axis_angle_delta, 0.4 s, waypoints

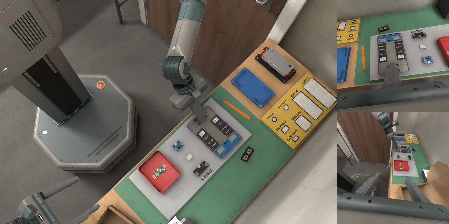R 487 -150 201, 6 74 -67, 100 -8 0, 90. L 540 306 30, 53 1 -85, 1 -100 0, 0. Base. Camera 693 -11 1179, -21 21 -96, 70 72 0

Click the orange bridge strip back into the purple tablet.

right position: 0.1 0.0 0.0; rotation: -0.04 0.92 0.40 0.3
left position: 3.5 6.1 3.0; rotation: -0.61 -0.17 -0.77 0.6
base: 0.0 0.0 0.0
